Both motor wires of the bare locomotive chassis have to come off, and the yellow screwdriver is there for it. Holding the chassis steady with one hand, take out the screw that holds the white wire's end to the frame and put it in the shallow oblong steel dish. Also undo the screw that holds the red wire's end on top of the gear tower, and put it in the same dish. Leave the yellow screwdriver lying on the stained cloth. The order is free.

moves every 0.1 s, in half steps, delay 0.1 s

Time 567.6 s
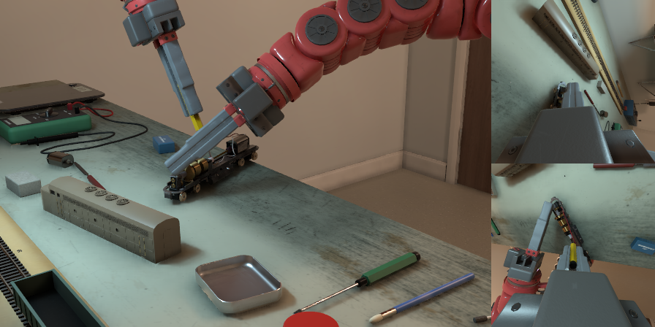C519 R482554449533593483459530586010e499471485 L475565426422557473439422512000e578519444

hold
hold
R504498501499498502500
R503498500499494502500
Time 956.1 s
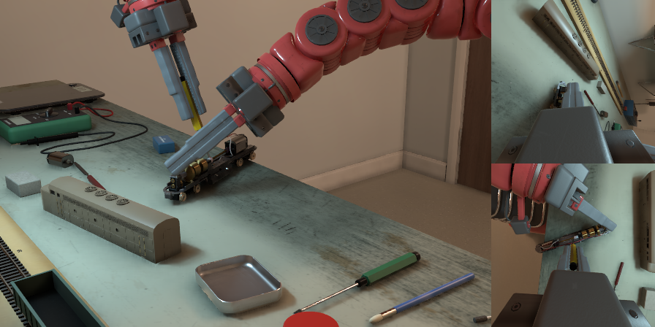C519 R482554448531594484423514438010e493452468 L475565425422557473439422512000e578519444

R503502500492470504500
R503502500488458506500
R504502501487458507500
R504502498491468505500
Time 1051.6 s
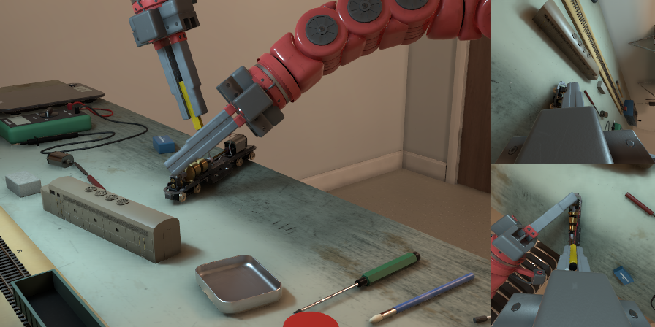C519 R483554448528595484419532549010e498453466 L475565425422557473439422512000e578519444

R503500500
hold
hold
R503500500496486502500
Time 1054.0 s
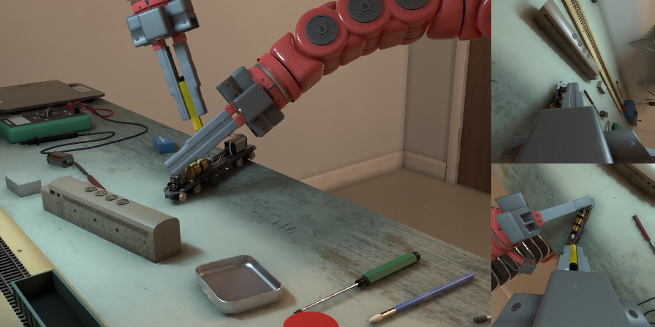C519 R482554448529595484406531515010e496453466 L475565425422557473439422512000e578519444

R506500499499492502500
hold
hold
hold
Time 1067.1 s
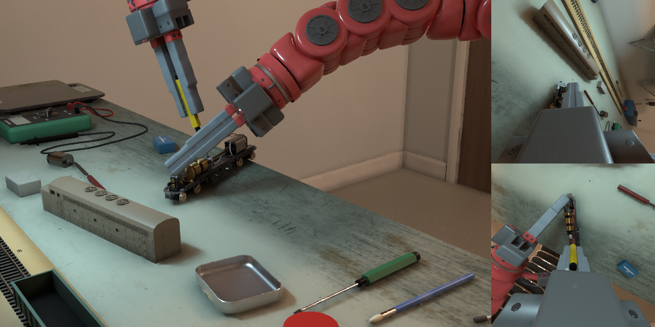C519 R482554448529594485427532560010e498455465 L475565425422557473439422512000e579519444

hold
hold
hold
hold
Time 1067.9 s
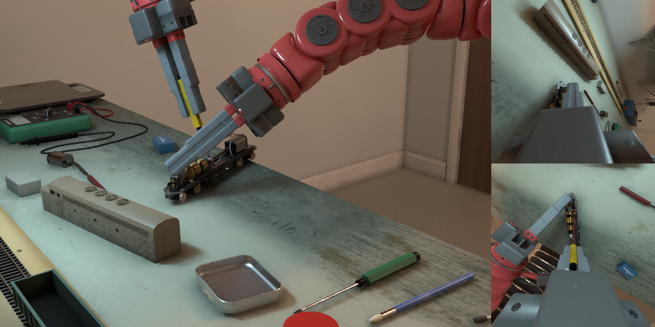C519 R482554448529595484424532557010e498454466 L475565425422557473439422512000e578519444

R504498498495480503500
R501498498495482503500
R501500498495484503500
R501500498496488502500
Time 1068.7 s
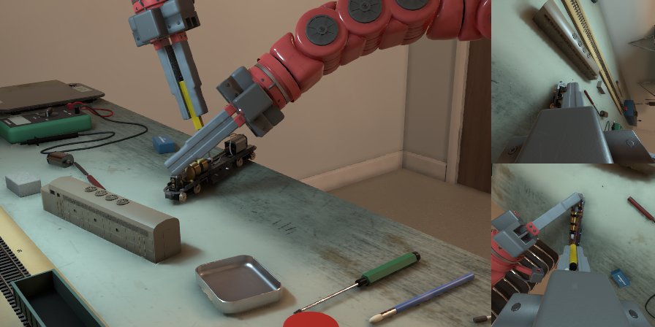C519 R483554448528595484416532543010e498453466 L475565425422557473439422512000e579519444

hold
hold
R503498500
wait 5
R503498500
hold
hold
R503498500
hold
hold
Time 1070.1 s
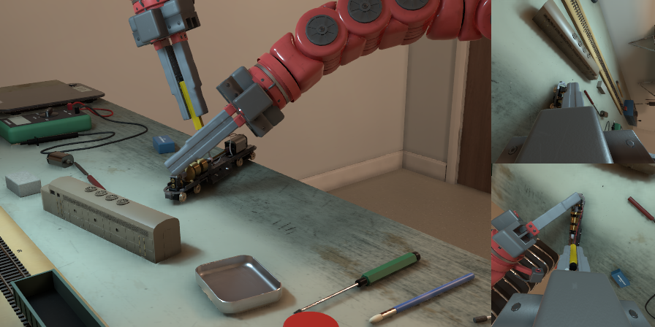C519 R483554448528595484416533543010e498453466 L475565425422557473439422512000e579519444

R503500500
hold
hold
R503500500496486502500
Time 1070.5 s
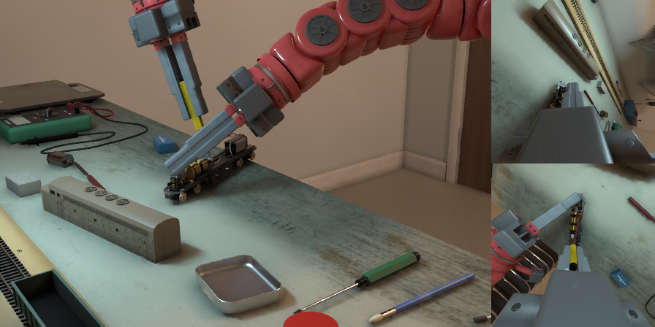C519 R483554448528595484416533543010e498453466 L475565425422557473439422512000e578519444

R504500498493474505500
R504500498493474505500
hold
R503500500497492500500
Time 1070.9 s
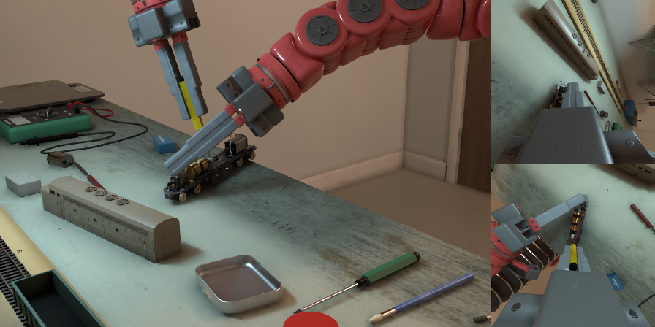C519 R483554448528595485411532532010e497453466 L475565425422557473439422512000e578519444

hold
hold
hold
R504500498496486502500
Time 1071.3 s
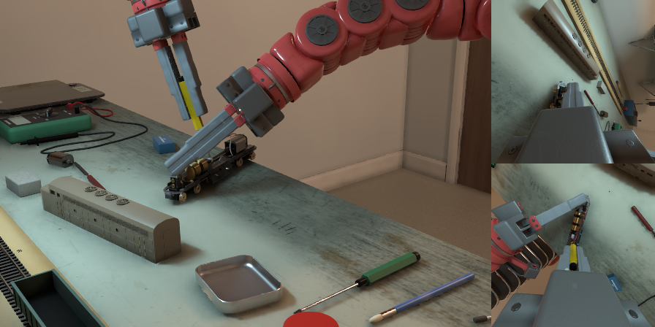C519 R483554448529594484410532530010e497453466 L475565425422557473439422512000e578519444

R503500500492474504500
R503500500492474504500
R504500498495484503500
hold
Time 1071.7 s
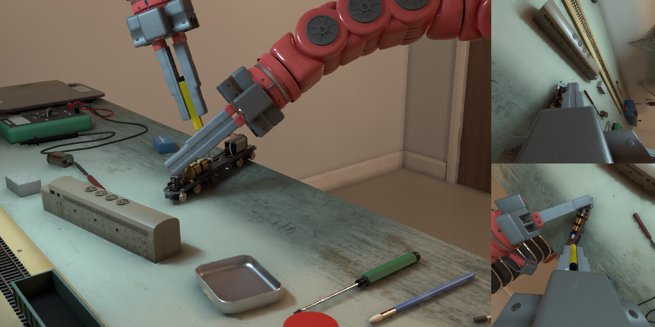C519 R482554448529594484407532518010e497453466 L475565425422557473439422512000e578519444

hold
hold
hold
R506500499495484503500
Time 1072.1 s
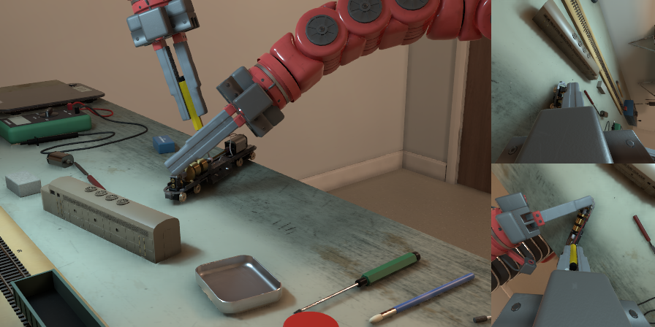C519 R482554448529595484406531517010e497453466 L475565425422557473439422512000e578519444

R504500498492472504500
R506500499492474504500
hold
hold
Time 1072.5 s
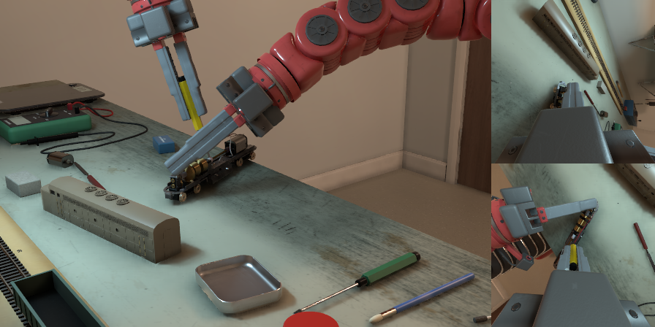C519 R482554448529595485405530505010e496453466 L475565425422557473439422512000e578519444

hold
hold
hold
hold
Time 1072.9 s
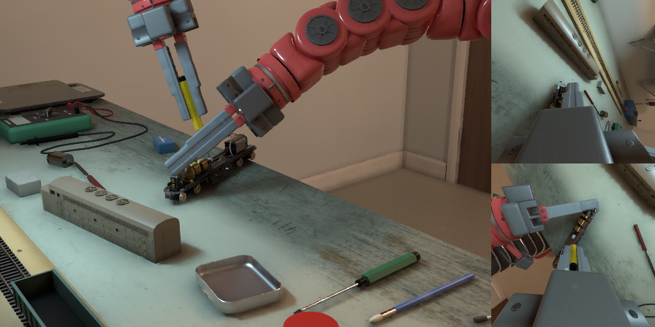C519 R482554448528595484404529503010e496452466 L475565425422557473439422512000e578519444

hold
R506500499496484502500
R504500501492472504500
R504500501492474504500
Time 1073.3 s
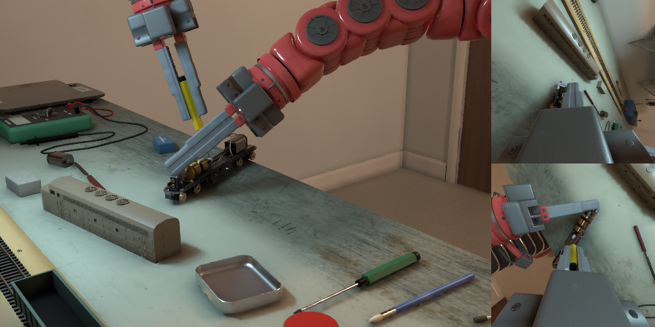C519 R482554448528595484404529499010e496452466 L475565425422557473439422512000e578519444

hold
hold
hold
R504500501500498500500
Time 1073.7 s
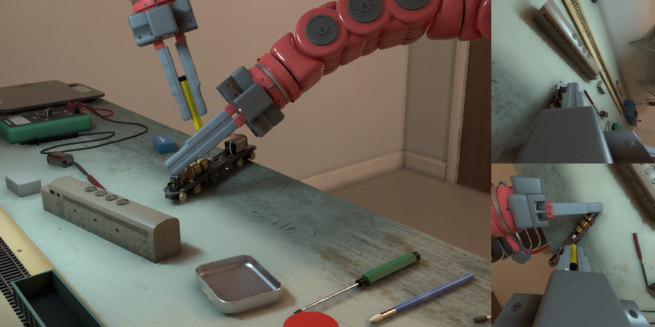C519 R483554448528595484404527490010e496452467 L475565425422557473439422512000e578519444

hold
hold
hold
hold
hold
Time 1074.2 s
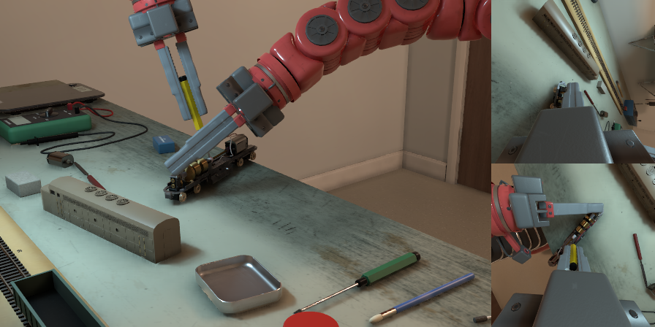C519 R483554448528595484404527489010e496452467 L475565425422557473439422512000e578519444

R503500500501500498500
hold
hold
hold
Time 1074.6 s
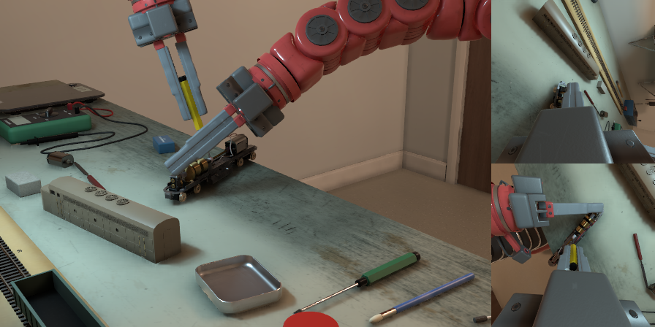C519 R483554448529594484404527489010e496452467 L475565425422557473439422512000e578519444

hold
R503500500500498500500
R504500501496486502500
R504500501492474504500
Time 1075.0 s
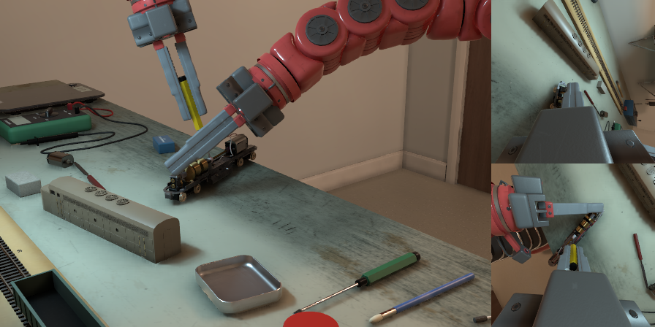C519 R483554448529594484405527489010e496453467 L475565425422557473439422512000e578519444

R504500501492476504500
hold
hold
hold
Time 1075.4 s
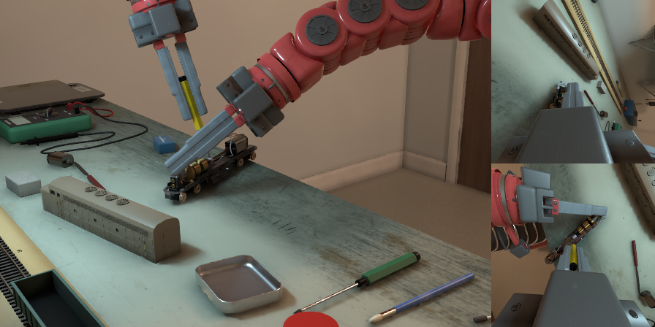C519 R483554448529594484406525477010e495452467 L475565425422557473439422512000e578519444

R503500500500498500500
hold
hold
hold
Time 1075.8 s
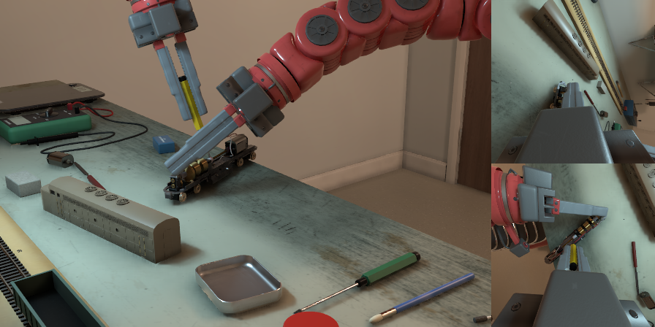C519 R482554448529594484406525475010e495452467 L475565425422557473439422512000e578519444

hold
hold
hold
hold
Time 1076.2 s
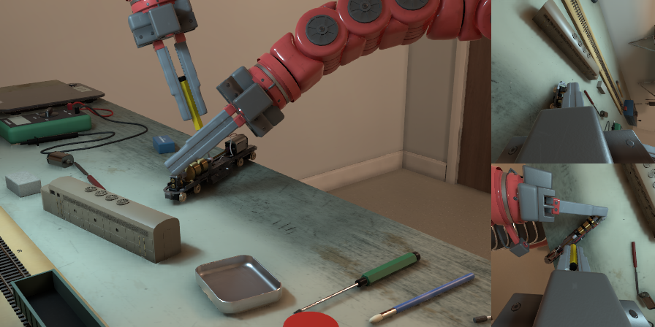C519 R482554448529594484406525475010e495453467 L475565425422557473439422512000e578519444

R506500499498486503500
R506500499493474505500
R506500499493474505500
hold
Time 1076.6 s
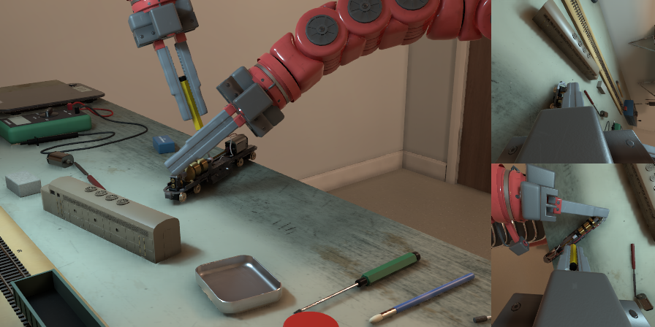C519 R483554448529594484408523470010e495452467 L475565425422557473439422512000e578519444

R503500500
hold
hold
R503500500496484502500
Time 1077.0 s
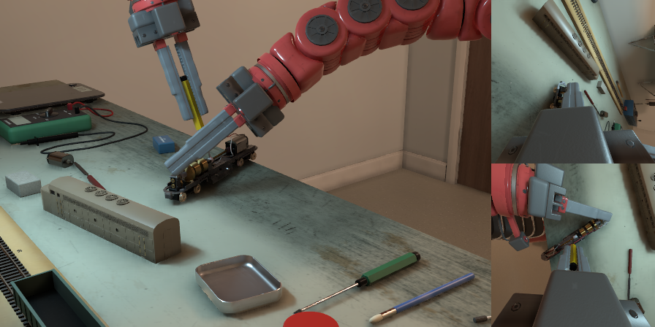C519 R483554448529594484410521463010e495452467 L475565425422557473439422512000e579519444

R503500500492472504500
R503500500492474504500
hold
R503500500497494500500
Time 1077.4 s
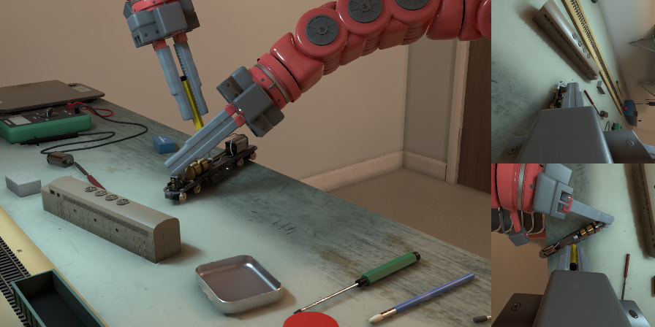C519 R483554448529594485414519453010e495452467 L475565425422557473439422512000e578519444

hold
hold
hold
R502500501496486502500
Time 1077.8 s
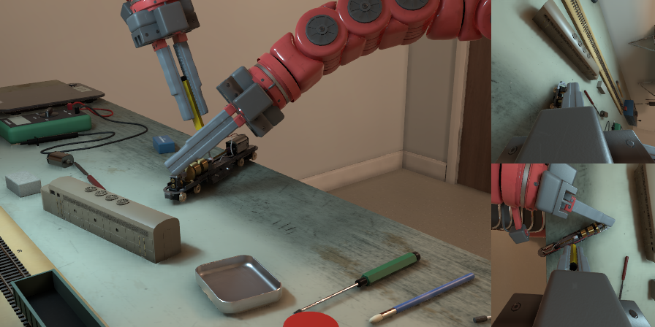C519 R483554448529594484415518450010e495452467 L475565425422557473439422512000e579519444

R502500501492472504500
R502500501492474504500
hold
hold
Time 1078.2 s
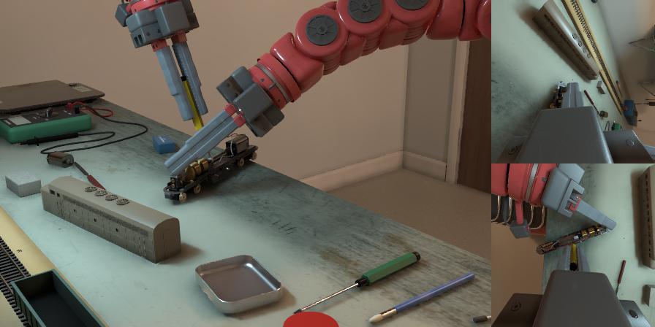C519 R483554448530594484421515441010e494452468 L475565425422557473439422512000e578519444

hold
R504500498502498501500
hold
hold
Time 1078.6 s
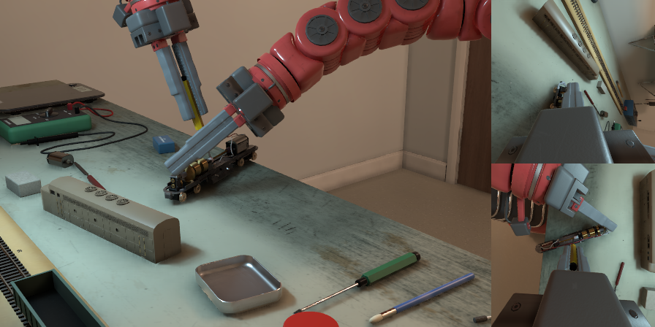C519 R483554448530594484422514439010e494452468 L475565425422557473439422512000e578519444

hold
R503500500496486502500
R501500498492472504500
R503500500492474504500
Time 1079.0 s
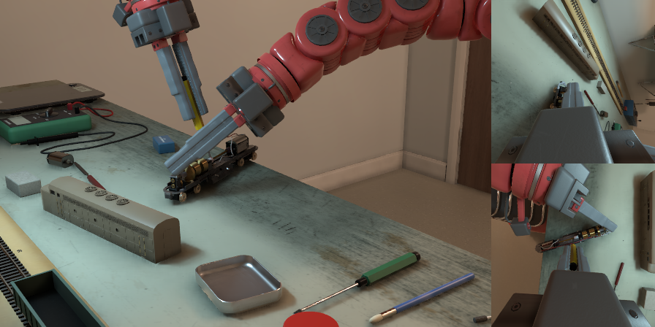C519 R483554448529594485423514437010e494452467 L475565425422557473439422512000e578519444

hold
R503500500
hold
hold
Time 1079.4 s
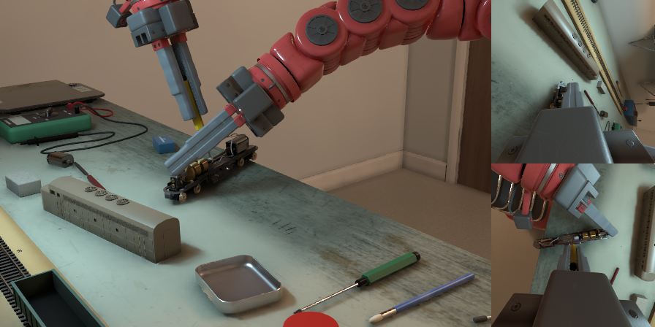C519 R483554448530594485431510429010e494452468 L475565425422557473439422512000e578519444

R503500500495484503500
R503500500491472505500
R503500500492474504500
hold
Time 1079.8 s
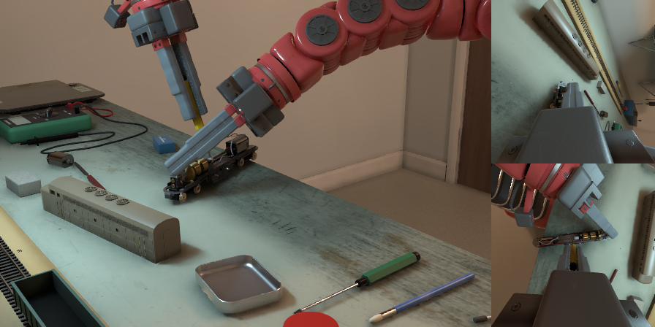C519 R483554448529594484435508424010e494451468 L475565425422557473439422512000e578519444

hold
hold
hold
R503500500496484502500
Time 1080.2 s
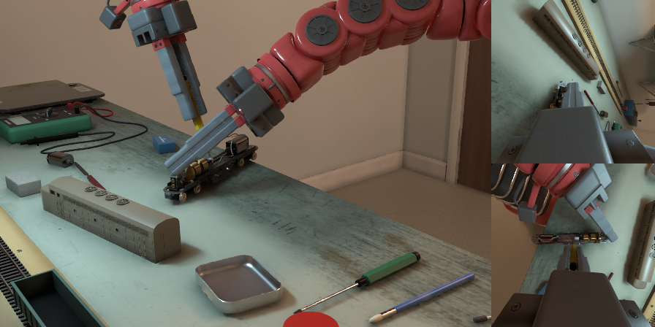C519 R483554448530594484441506420010e494451468 L475565425422557473439422512000e578519444

R503500500492472504500
R503500500492472504500
hold
hold
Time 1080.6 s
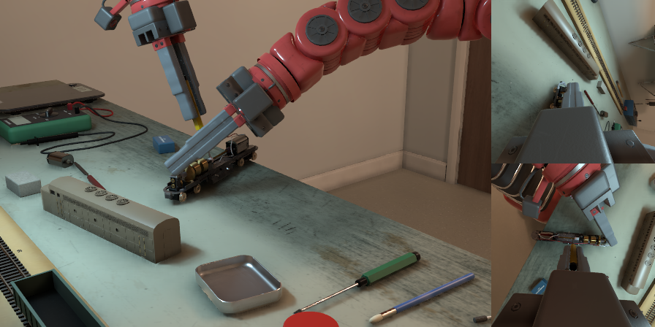C519 R483554448530594485451502413010e494452468 L475565425422557473439422512000e579519444

hold
hold
R503500500496486502500
R504500498493474505500
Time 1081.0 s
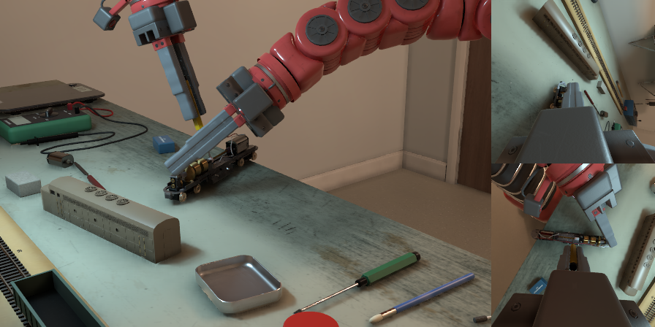C519 R483554448530594485452501412010e494452468 L475565425422557473439422512000e578519444

R504500498493474505500
R503500500495484503500
hold
hold
